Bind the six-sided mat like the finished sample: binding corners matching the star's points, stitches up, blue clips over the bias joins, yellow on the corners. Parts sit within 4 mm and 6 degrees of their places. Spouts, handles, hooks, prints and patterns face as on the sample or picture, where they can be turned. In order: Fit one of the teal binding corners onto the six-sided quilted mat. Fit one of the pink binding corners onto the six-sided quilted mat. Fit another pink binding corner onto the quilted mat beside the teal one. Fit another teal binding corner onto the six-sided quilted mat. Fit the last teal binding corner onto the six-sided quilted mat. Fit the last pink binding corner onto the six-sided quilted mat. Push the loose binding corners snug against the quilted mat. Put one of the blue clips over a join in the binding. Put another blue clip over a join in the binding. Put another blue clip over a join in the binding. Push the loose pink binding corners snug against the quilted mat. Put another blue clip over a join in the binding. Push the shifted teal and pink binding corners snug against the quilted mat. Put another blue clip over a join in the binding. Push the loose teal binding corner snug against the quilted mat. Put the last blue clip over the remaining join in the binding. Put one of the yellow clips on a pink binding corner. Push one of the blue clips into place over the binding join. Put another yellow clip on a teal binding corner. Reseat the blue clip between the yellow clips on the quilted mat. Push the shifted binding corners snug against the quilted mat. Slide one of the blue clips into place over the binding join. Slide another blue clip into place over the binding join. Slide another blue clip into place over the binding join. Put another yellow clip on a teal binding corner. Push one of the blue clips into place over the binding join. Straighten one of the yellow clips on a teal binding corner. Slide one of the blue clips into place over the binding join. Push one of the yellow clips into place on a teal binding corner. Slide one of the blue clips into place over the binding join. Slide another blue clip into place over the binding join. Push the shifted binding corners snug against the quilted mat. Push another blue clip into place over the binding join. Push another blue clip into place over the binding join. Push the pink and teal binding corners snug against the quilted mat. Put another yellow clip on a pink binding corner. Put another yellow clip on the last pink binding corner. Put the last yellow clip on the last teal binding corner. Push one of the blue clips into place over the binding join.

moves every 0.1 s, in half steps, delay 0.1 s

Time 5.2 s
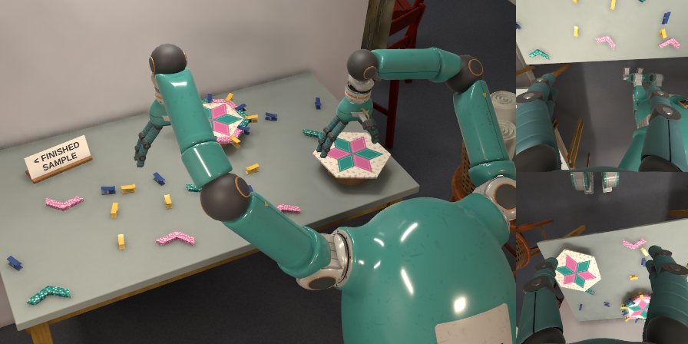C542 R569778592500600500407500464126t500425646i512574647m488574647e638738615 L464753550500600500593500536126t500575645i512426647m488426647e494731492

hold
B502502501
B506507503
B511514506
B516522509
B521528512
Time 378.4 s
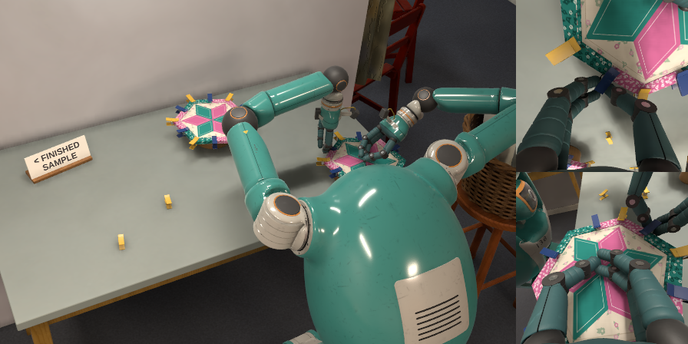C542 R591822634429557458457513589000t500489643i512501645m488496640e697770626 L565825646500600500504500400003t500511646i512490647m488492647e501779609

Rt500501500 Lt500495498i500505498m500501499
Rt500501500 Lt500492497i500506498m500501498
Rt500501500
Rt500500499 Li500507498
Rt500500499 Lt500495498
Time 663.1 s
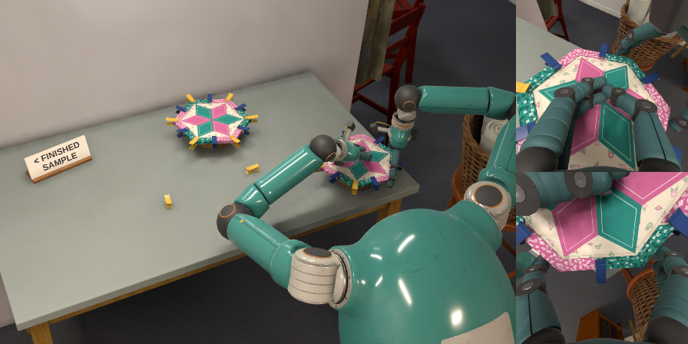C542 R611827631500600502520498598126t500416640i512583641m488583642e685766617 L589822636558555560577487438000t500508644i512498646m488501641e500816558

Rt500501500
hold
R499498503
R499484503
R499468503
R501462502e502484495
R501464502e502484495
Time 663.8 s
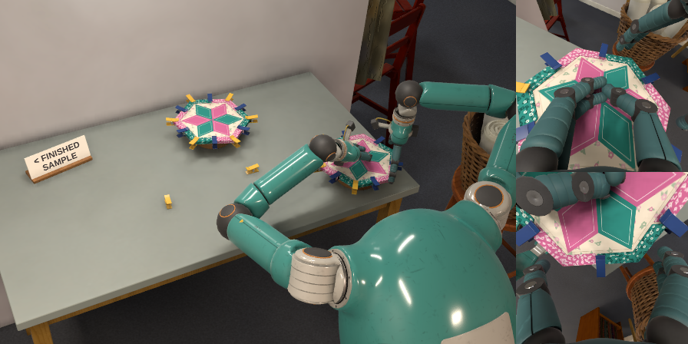C542 R611821631499600502520498598126t500416640i512583641m488583642e685764616 L589822636558555560577487438000t500508644i512498646m488501641e500816558

R501480502e496488497
R499496503
hold
hold
L498498501
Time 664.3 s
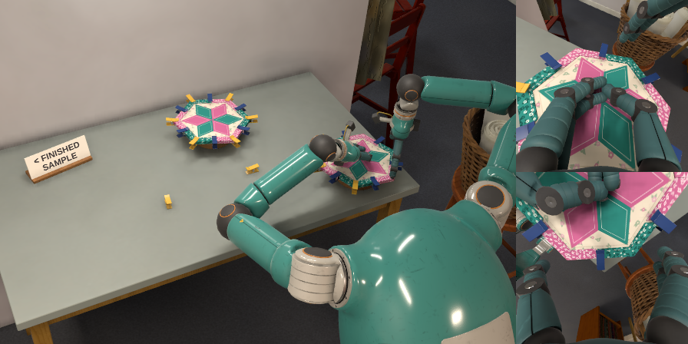C542 R611818631500600502520498598126t500416640i512583641m488583642e685762616 L589822636558555560577487438000t500508644i512498646m488501641e500816558

L498470501
L499454503
L500458500m500498501
L500478500t500490495i500507496m500507497
L500492500t500480488i500515491m500516492
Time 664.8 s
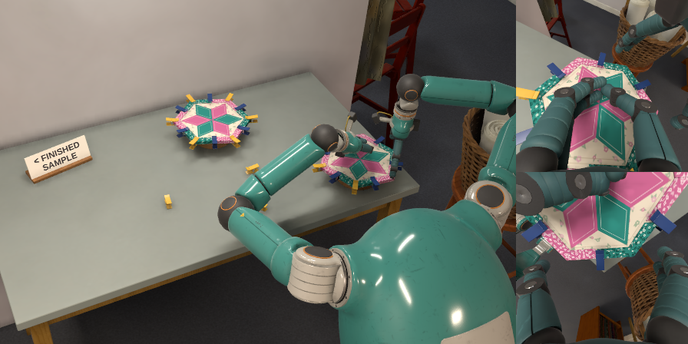C542 R611818631500600502520498598126t500416640i512583641m488583642e685762616 L589814636557557559577487438000t500507644i512499646m488494646e501811561

Lt500479486i500517490m500517491
Lt500487492i500512494m500510495
Lt500495497i500506497m500504498
Lt500501501i500501500m500498501
Lt500505502i500497501m500495502
L498502501m500496502
hold
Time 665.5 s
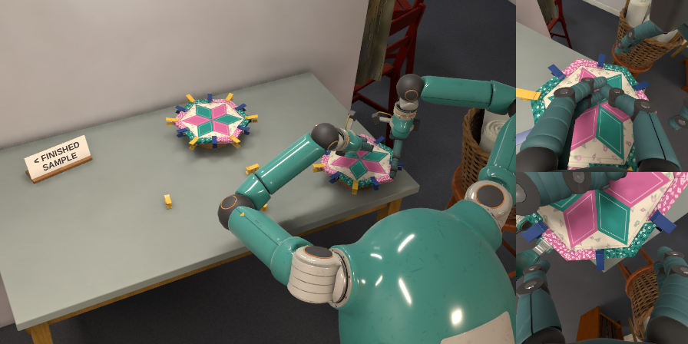C542 R611818631500600502520498598126t500416640i512583641m488583642e685762616 L589814636557557559577487438000t500506643i512498646m488496645e501811561

L500502500
Lm500501500
Lt500491496i500507497m500508497
Rt500500501 Lt500482489i500515492m500516492
Rt500502502i500497502m500498501 Lt500478485i500519489m500519489
Rt500506504i500494504m500494503 Lt500481487m500516491
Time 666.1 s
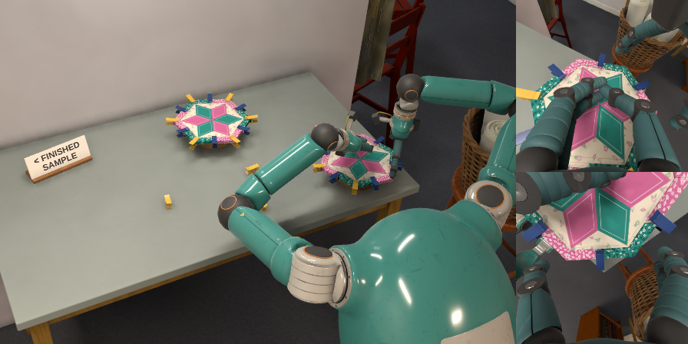C542 R611818631500600502520498598126t500416641i512583641m488583642e685762616 L589814636557557559577487438000t500503641i512500644m488499644e501811561

Rt500508505i500492505m500492505 Li500516491m500514492
Rt500507504i500493504m500493504 Lt500485490i500514492
Lt500485489m500513493
Lm500512493
Li500513492
Lt500486489
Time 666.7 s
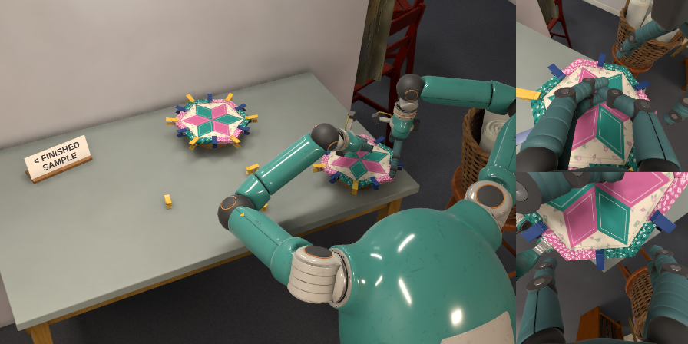C542 R611818631500600502520498598126t500425646i512575646m488575646e685762616 L589814636557557559577487438000t500501639i512501644m488500643e501811561

R502498504t500508500i500491500m500491500 L500500500500502500500t500493494i500506496m500505497
R505496509500498500500t500512500i500487500m500487500 L501502502502506504500t500519506i500477507m500477507
R508496514500496500500m500488500 L502500504503510505500t500554509i500443508m500451509
R508496519500494500500t500509499i500489499m500489499 L504498503501512506500t500566505i500436505m500439504
R508496519500494500500t500507500i500489500m500488500 L502498504501512506500t500550500i500452499m500451498
R508496519500494500500t500506500i500488500m500488500 L503498505499512507500t500529496i500473495m500471495
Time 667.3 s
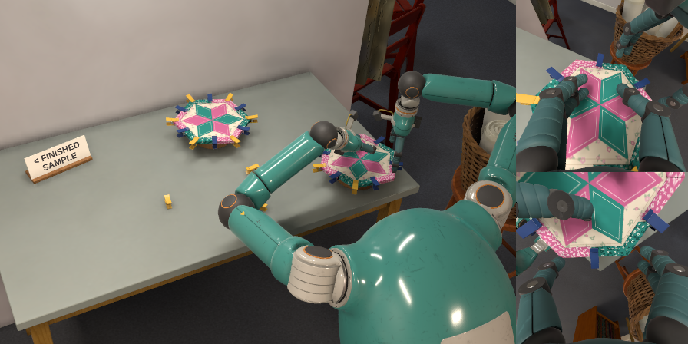C542 R612817635499600502517498599103t500438646i512559646m488559646e686763615 L590814637559558556573490432085t500553648i512450653m488453652e501809562

R508496519500494500500t500506500i500487500m500487500 L503498505499514507500t500511498i500489496
R509496520500494500500t500507499i500488500m500488500 L503498505499514507500m500495498
R509496520500494500500t500507499i500488500m500488500 L500500504501514506500t500500499i500499498m500499499
R508496519500494500500t500508500i500488500m500488500 L500498504501512506500t500498500
R508496519500496500500t500509500i500488500m500488500 L500498504499512507500t500497500
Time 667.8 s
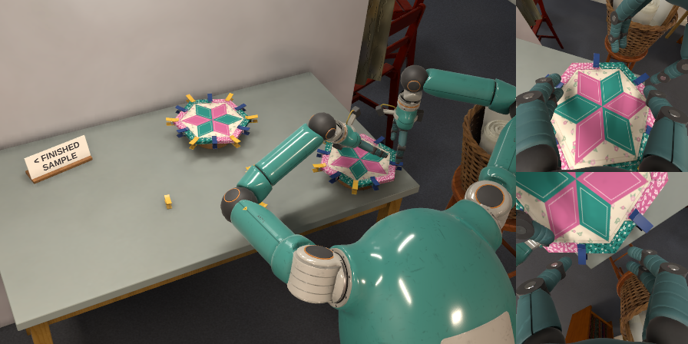C542 R614816640499600502511498599075t500449645i512541647m488541647e686763615 L590814638562562548565495424119t500570645i512434647m488434647e503806563

R509496520500496500500t500510500i500488500m500488500 L503498505499514507500
R507496521500494500500t500510500i500488500m500488500 L503500505501514506500
R506496519500494500500t500510500i500488500m500488500 L500498504500512504500m500501500
R506496519500494500500t500512500i500489500m500489500 L500498504500514504500i500501500
R508496519500494500500t500512500i500495500m500495500 L503498505500514504500t500499501
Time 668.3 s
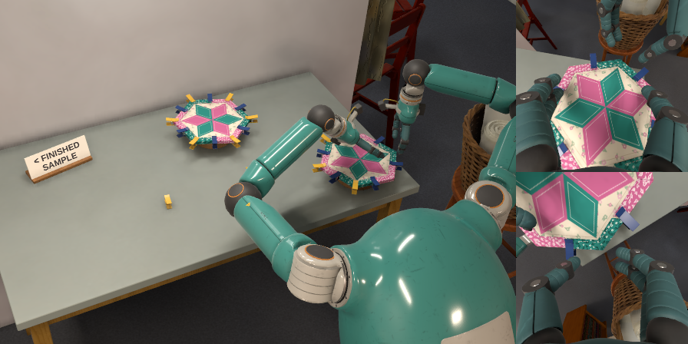C542 R616815645499600501506499600045t500462646i512524647m488524647e686763615 L590813639564566541555498417116t500567645i512434647m488434647e505803566

R506498519500494500500t500512500i500496500m500496500 L503498505501514506500
R504498520500494500500t500512500 L503498505503514505500m500500499
R502498521499494498500t500503499i500496499m500496499 L500500504502514504500
R500500521501492497500t500510496i500489497m500490497 L500500504499514503500
R498502522502492499500t500502500i500499500m500499500 L503498505500514504500
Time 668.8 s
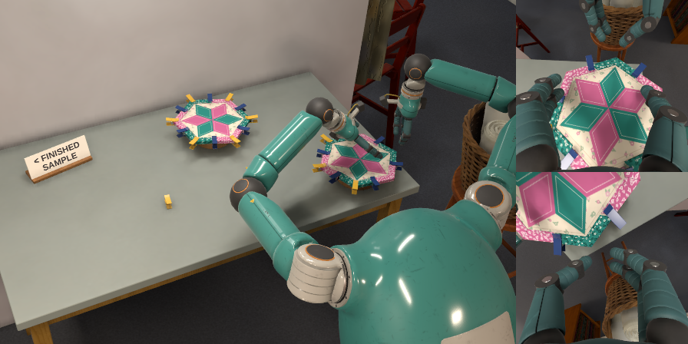C542 R618814651500600501501499600024t500477645i512518646m488518646e684764617 L591813640566568533543502410115t500567646i512435647m488435647e509802568

R497502520500492500500t500510498i500495499m500495499 L503498505502514504500
R494502519500492500500t500498502i500505502m500505502 L503498505502514504500
R493502520500492500500t500499501i500504501m500504501 L500498504501514502500
R494502519500494500500 L500498504501514502500
R494502519500494500500 L501500506502514504500
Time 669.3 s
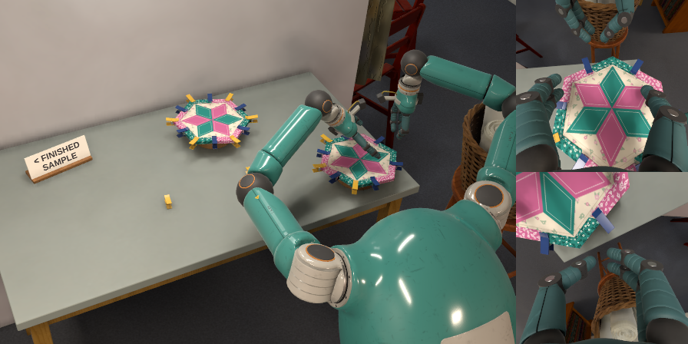C542 R616815656500600501493499600019t500481645i512517646m488517646e681765618 L592813641568569524531504405115t500567646i512435647m488435646e513799570

R494502519500492500500 L503500505502514504500
R494504519500492500500 L503498505501514502500
R494506519500492500500 L500498504501514502500
R493508520500492500500 L501498506501514502500
R492510515500494500500 L501500506501514502500
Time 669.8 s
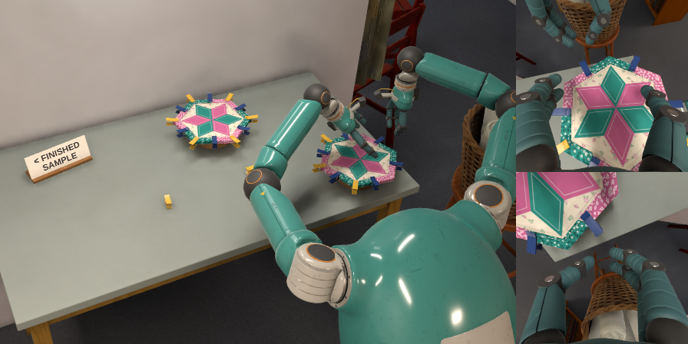C542 R615816661500600500486500599021t500481645i512518647m488518647e677766620 L592812642569571516518505402115t500567646i512435647m488435646e518797572

R493514513500494500500 L501500506501514502500
R495518507e493502504 L502498504503514501500
R496520502 L502500504502514499500
R497520499 L502508504502514499500
R498522496 L502518504500510500500
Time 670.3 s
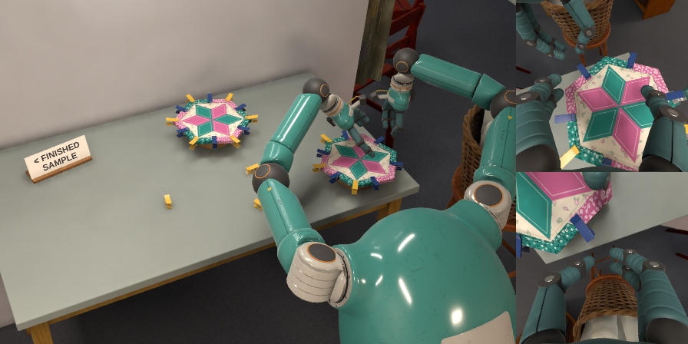C542 R613820663500600500483500598021t500481645i512518647m488518647e676767621 L593813643570571508504507400115t500567646i512435647m488435646e523794574

R496520497 L501524502500506500500
R495518496 L501530502
R498512496 L498524501
R499506498 L498512501
L500502500
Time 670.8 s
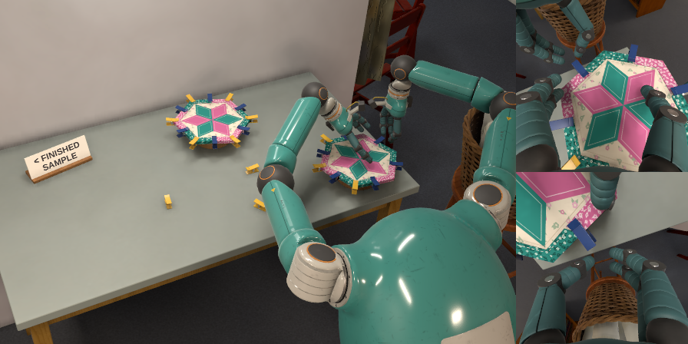C542 R613825663500600500483500598021t500481645i512518647m488518647e676768622 L593818644571571505500507400115t500567646i512435647m488435646e524797574

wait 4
R499498498
hold
hold
hold
L500512500
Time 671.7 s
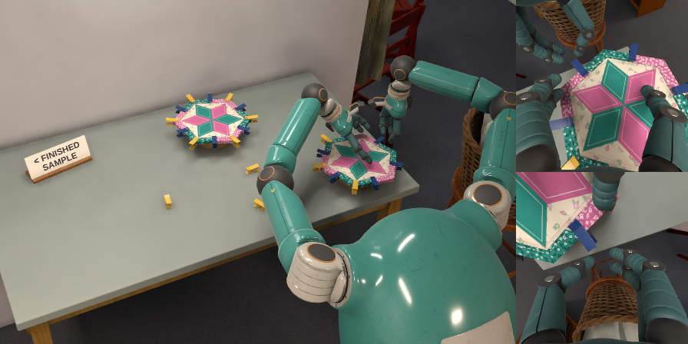C542 R612825662500600500483500599021t500481645i512518647m488518647e676768622 L593819644571571505500507400115t500567646i512435647m488435646e524797574

L500524500
L500526500e495510498
L500520500
L498520501501500502500
L500524500
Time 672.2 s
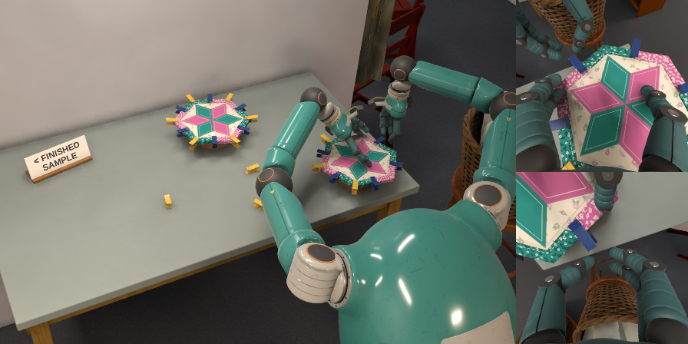C542 R612825662500600501483499599021t500481645i512518647m488518647e676769622 L593822643571570505500506400115t500567646i512435647m488435646e524798574

hold
L498524501
Lm500501501
hold
Lt500500499
R495502496501500502500
R487504489
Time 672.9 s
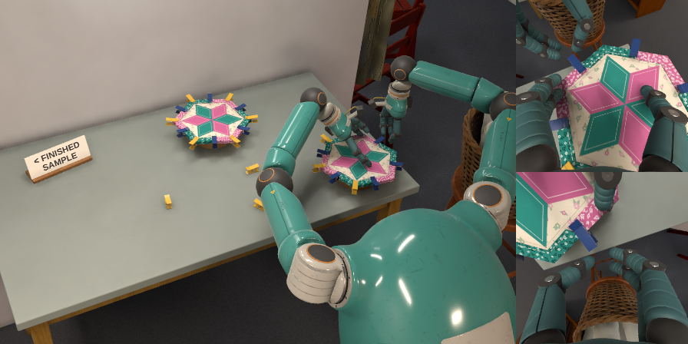C542 R612825662500600501483499599021t500481645i512518647m488518647e676769622 L593822643571570504500506400115t500566645i512435647m488434646e524799574

R483504486e497494499 Lm500502501
R483502486500500500500e494494501 Lt500500501
R485500490e496494500
R488502491 Lm500502501
R491502496
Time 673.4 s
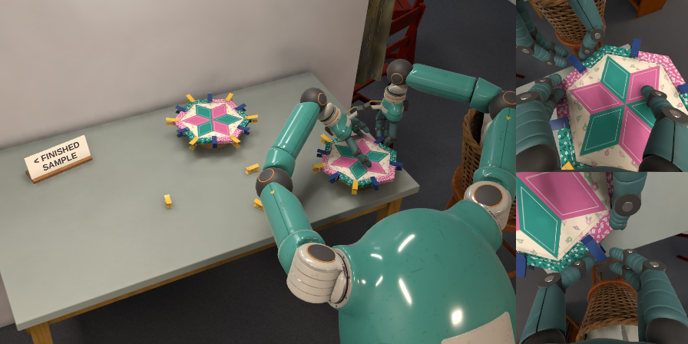C542 R609825658499600501483498599021t500481645i512518647m488518647e675768622 L593822643571570505501506400115t500567645i512435647m488434647e524799573

R495502498
hold
Rt500498501
Lt500499501
Rt500502501i500496500m500496500 Lm500502500
Rt500503501i500495500m500495500
Rt500504501i500495500m500495500
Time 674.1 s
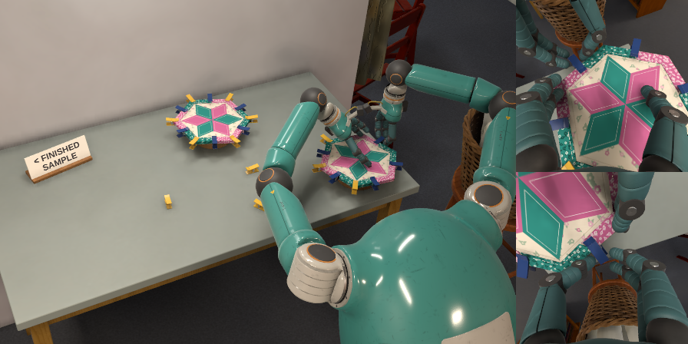C542 R608825658499600501483499599018t500483645i512518647m488518647e675767622 L593822643571570505501506400115t500567645i512435647m488434647e524799573

Rt500504500i500495500m500495500
Rt500505500i500495500m500495500 Lm500503501
Rt500505500i500495500m500495500
Rt500505500i500495500m500495500
Rt500499500i500495500m500495500
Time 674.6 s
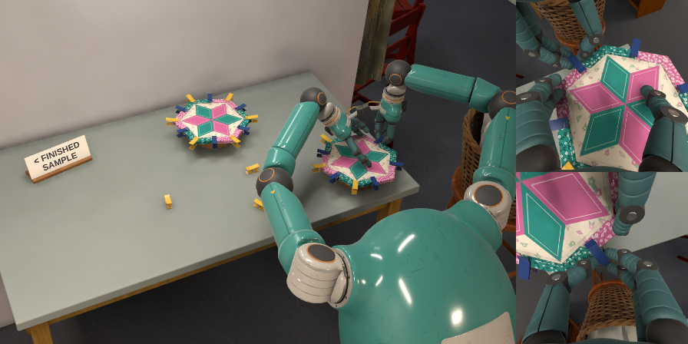C542 R608825657499600501483499599005t500489646i512511647m488510647e675767622 L593822643571570504500506400115t500566646i512435647m488434646e524798574

Rt500501500i500499500m500497500
Rt500505498i500497498m500498499
Rt500507497i500497498 Lm500504501
Rt500505498m500500499
Ri500495499m500500499
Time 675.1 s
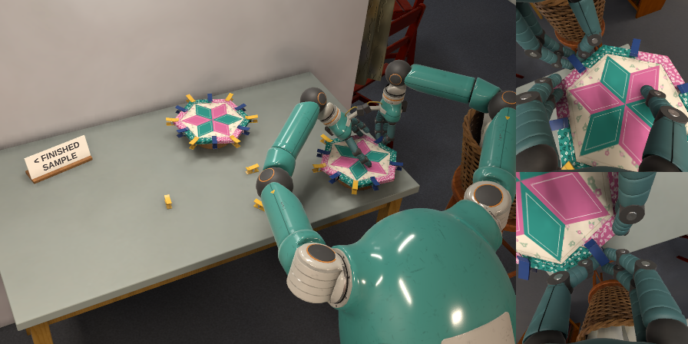C542 R608825657499600501483499599000t500491645i512510647m488506646e675768622 L593822643571570504500506400115t500566646i512435647m488434646e524798574

Ri500495498
hold
hold
hold
Lm500505501
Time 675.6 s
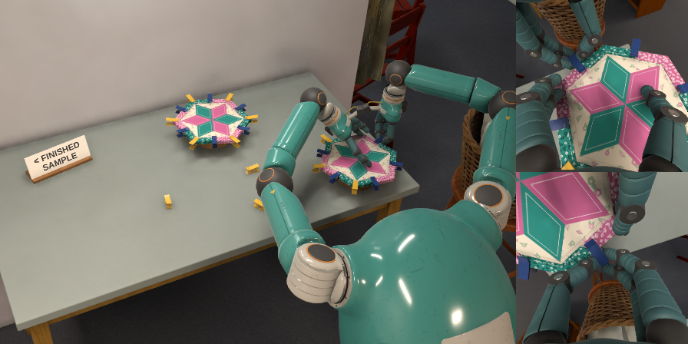C542 R608825658499600501483498599000t500491645i512510647m488506645e675768622 L593822643571570504500506400115t500566646i512435647m488434646e524798574

R500502504
hold
Lt500499500m500505502
hold
hold
hold
